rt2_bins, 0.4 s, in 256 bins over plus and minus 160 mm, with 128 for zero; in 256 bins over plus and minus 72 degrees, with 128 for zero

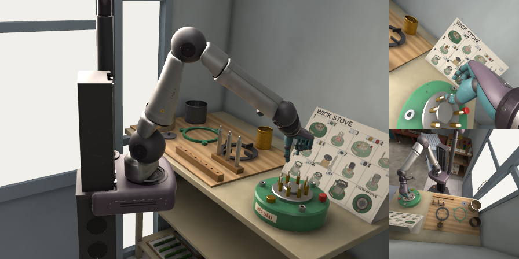R 561 -19 188, 11 13 -99, 84 52 16, 30, tips 15 12 124, 15 71 125, 6 44 74, -10 40 66, -21 39 60. Base. Camera -98 -1204 776, 23 90 -37, 97 -22 6

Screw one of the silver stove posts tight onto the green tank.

0 97 194 133 124 131 140 204 128 133 127 128 122 127 128 128 127 128 128 128 128 128 127 128 128 128
